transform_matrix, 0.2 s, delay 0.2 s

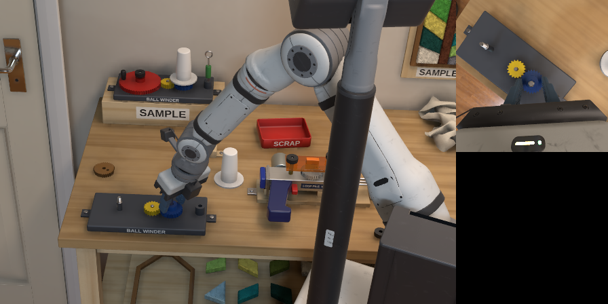R 206 571 46, 15 33 -93, 91 -42 -1, 38. Camera -975 -23 1111, 76 30 -57, 39 -92 4
matrix: 0.396 0.906 0.151 0.206 0.842 -0.424 0.334 0.571 0.366 -0.005 -0.931 0.046; gripper: 0.038

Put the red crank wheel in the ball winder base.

matrix: 0.398 0.906 0.148 0.211 0.847 -0.424 0.322 0.568 0.354 -0.003 -0.935 0.095
